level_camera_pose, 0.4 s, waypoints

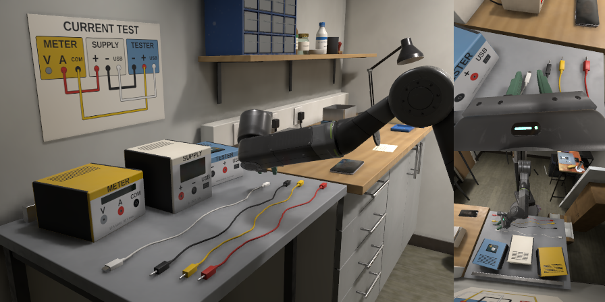R 109 314 1058, 21 66 72, 96 0 -27, 31. Camera 369, 0 24 97, 100 2 0
R527578514521566572596500473031

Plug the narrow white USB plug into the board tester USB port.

R527588518521566573596500473031
